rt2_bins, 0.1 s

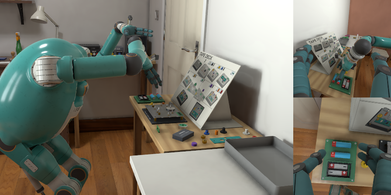R 484 208 93, 44 14 -89, 43 -90 7, 71, tips 0 -45 146, 12 43 147, -12 43 147. L 384 331 334, 56 -82 -7, -83 -56 0, 126, tips 0 75 145, 12 -74 147, -12 -74 147. Base. Camera 559 -1423 497, -7 96 -28, 100 8 2

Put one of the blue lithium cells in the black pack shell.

0 127 128 125 128 128 128 111 128 128 128 128 128 128 128 128 128 128 128 128 128 128 128 0 128 128 128 128 128 128 128 128 128 128 128 128
